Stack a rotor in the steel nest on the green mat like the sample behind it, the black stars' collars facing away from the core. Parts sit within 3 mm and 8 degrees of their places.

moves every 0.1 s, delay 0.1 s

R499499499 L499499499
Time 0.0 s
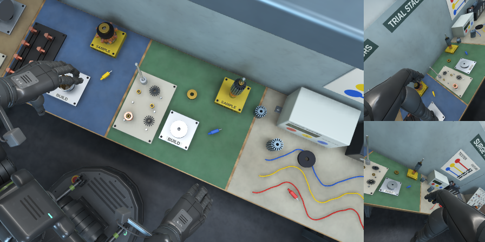C582 R501694226500600500571500570096t515488623i521606624m504606625r487607622l472604602e511683144 L427670292500600500429500430096t515512623i521394624m504394625r487393622l472396602e353666307

hold
Li501500500r500511501l500502501
Li502500500m501500500r500542494l502524507
Li502500500m502500500r502563467l506554496
Lr503550448l507560468
Ll505538455
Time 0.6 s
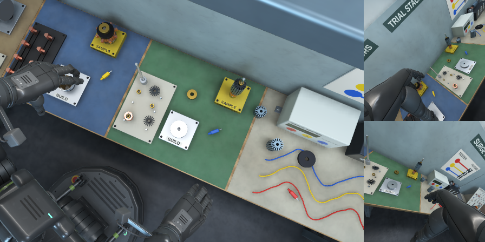C582 R501694226500600500571500570096t515488623i521606624m504606625r487607622l472604602e511683144 L427670292500600500429499430096t515512623i523395624m505394625r488438613l474424609e353665307

L499499500l501511465
Ll500500486
Li501502501r500499495l500499494
L500500501t500494501i500509501m500506500
L503502503t500489501i500514501m500512500
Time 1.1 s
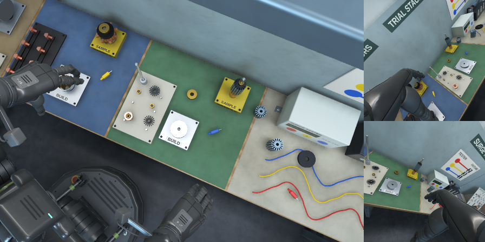C582 R501694226500600500571500570096t515488623i521606624m504606625r487607622l472604602e511683144 L427670293500600500429499430096t515512623i523395624m506394625r490460569l478462562e353665307

R499499500 L508506507t500488501i500512500m500512500
L514511512501500499500t500487500i500510500m500512500
L521516518t500488500i500511500m500512500
L527520524501500499500t500487500i500511500m500512500
L532523528501500498500t500487500i500511500m500512500
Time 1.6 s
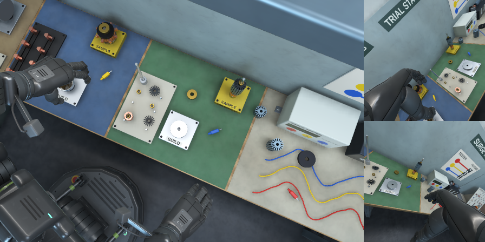C582 R501694226500600500571500570096t515488623i521606624m504606625r487607622l472604602e511683144 L433674297500600500429500430066t515494624i523414626m506412625r490460566l479461560e355668309

L534525529502500498500t500489500i500512500m500512500e514512509
L535527530502500498500t500490500i500512500m500512500e516511508
L536527531502500498500t500491500i500506500m500510500e518512508
L535525530502500498500t500496500i500504500m501505500
L533525529502500498500t500497500m501503500
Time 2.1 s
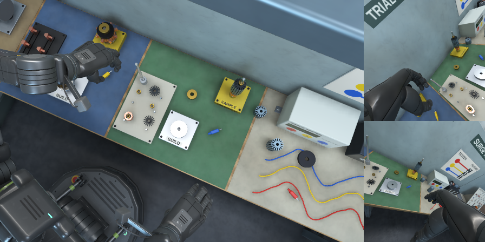C582 R501694226500600500571500570096t515488623i521606624m504606625r487607622l472604602e511683144 L453689314503600503429504430029t515476624i523432626m506432625r490460566l479461560e363674314

L529522525t500499500
L523517520501500498500t500494499i500504499m500504499r500500499l500499499
L516512514t500498500i500500499m499500500r499500500l500499500
L509507508501499499500i500499500r499500500
L504503504m500499500r500500501
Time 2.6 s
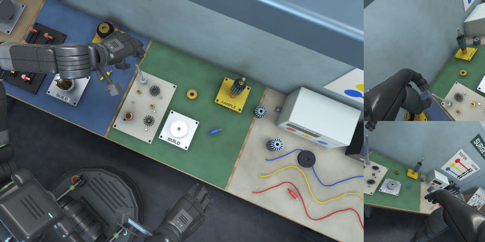C582 R501694226500600500571500570096t515488623i521606624m504606625r487607622l472604602e511683144 L466699325505600504429506430023t515472624i523435625m506435625r490460566l478461559e372680317

L501500502r501500500
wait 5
L498498499
hold
L498498499
hold
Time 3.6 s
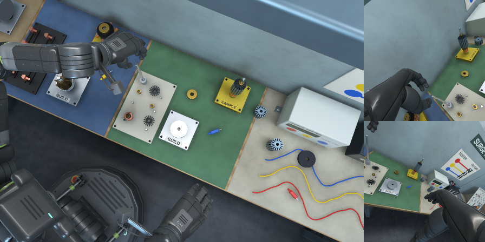C582 R501694226500600500571500570096t515488623i521606624m504606625r487607622l472604602e511683144 L467699326505600505429507429024t515473624i524433625m506434625r491460566l478460560e373680317

hold
L499502499
L500507499e499502501
L500516499500501500500e497505503
L500523499
L499530500
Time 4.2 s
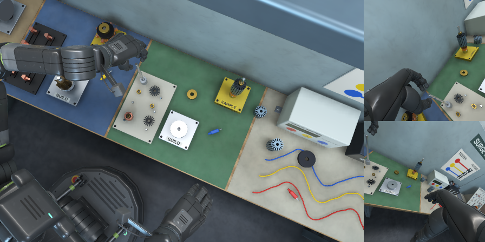C582 R501694226500600500571500570096t515488623i521606624m504606625r487607622l472604602e511683144 L467704325505600505429507430024t515473624i524433625m506434625r491460566l478460560e372681317

L499532500
L499527500
L499520499
L499513499
L499509500
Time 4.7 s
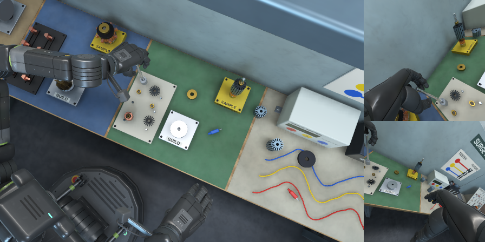C582 R501694226500600500571500570096t515488623i521606624m504606625r487607622l472604602e511683144 L467717325505600505429507430024t515473624i524433625m506434625r491460566l478460560e370688320

hold
L499501499
hold
Lt500495500i500505500m500504500
hold
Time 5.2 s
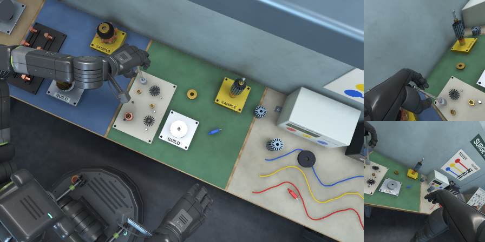C582 R501694226500600500571500570096t515488623i521606624m504606625r487607622l472604602e511683144 L467719325505600505429507430024t515473624i523433626m506434625r491460566l478461560e370689321

Lt500495500i500506500m500505500
Lt500495500i500506500m500505500
Lt500496500i500506500m500505500
Lt500495500i500506500m500505500
Lt500495500i500506500m500505500
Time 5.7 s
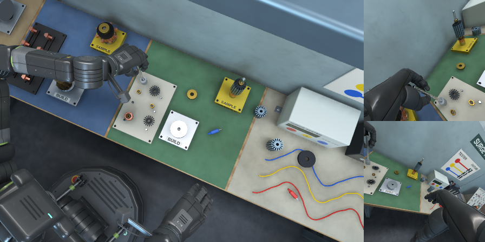C582 R501694226500600500571500570096t515488623i521606624m504606625r487607622l472604602e511683144 L467719325505600505429507430007t515465625i524443626m506442625r491460566l478461560e370689321

Lt500495500i500506500m500505500
Lt500500499m500503500
Lt500495498i499503498m500501499l501500499
Lt501490497i499503498m499503498r500500497l501500497
Lt501490497
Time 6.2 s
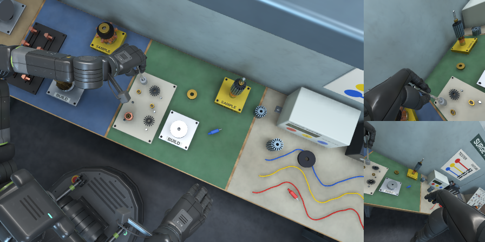C582 R501694226500600500571500570096t515488623i521606624m504606625r487607622l472604602e511683144 L467719325505600505429507430001t515463624i524448626m506446625r491460566l479460559e370689321

L499497500i499503499r500500497l500500497
L499494500i499504499r499500497l500500498e500495498
L499488500l500500498
L499482499i499504498r500500497l500499498
L499477499
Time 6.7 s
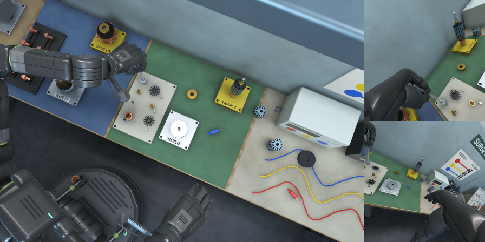C582 R501694226500600500571500570096t515488623i521606624m504606625r487607622l472604602e511683144 L467717326505600505429507430000t515460624i524448626m506445625r490460561l479460555e370687320

L500473499r500499497l500499498
L501476496
L504482492
L509489486r500499499l500499498
L514495480
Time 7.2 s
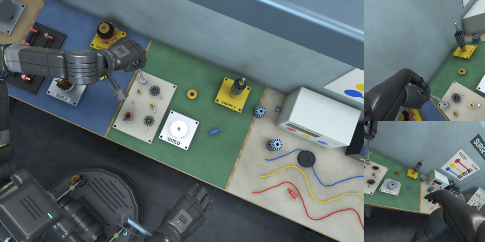C582 R501694226500600500571500570096t515488623i521606624m504606625r487607622l472604602e511683144 L468706323505600505429507430000t515460624i524448625m506445625r490459558l478459553e373683318

L518499473e520491491
L521500468r500499499
L526500462
L529500458
L530501456e537492480
